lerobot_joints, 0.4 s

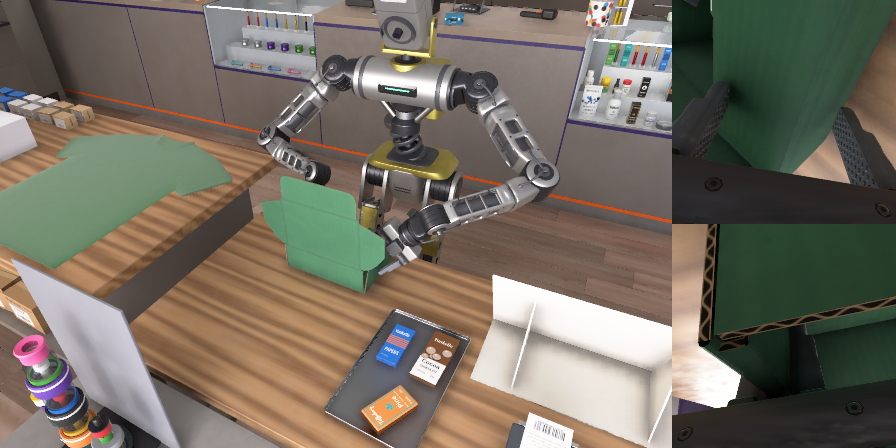R joints 37 38 -64 113 20 -81 67, 456 -142 35, 53 -2 -85, 3 100 0, 9. L joints 49 47 -67 96 93 -48 34, 469 93 76, 16 -70 -70, 3 71 -70, 79. Torso joints 441. Base. Camera 1355 516 892, -70 -42 -58, -48 87 -4
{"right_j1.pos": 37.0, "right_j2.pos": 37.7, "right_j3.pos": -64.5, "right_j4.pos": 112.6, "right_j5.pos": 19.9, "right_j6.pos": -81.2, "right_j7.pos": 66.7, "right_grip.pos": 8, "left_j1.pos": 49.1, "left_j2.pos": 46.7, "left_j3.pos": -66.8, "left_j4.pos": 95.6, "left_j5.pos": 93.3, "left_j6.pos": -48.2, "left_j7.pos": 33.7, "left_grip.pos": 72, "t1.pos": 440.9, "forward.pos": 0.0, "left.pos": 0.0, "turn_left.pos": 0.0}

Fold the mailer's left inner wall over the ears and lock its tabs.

{"right_j1.pos": 36.7, "right_j2.pos": 37.5, "right_j3.pos": -64.8, "right_j4.pos": 111.9, "right_j5.pos": 19.5, "right_j6.pos": -80.4, "right_j7.pos": 66.7, "right_grip.pos": 6, "left_j1.pos": 53.1, "left_j2.pos": 44.2, "left_j3.pos": -74.4, "left_j4.pos": 105.9, "left_j5.pos": 58.5, "left_j6.pos": -51.5, "left_j7.pos": 63.8, "left_grip.pos": 62, "t1.pos": 440.3, "forward.pos": 0.0, "left.pos": 0.1, "turn_left.pos": 0.0}
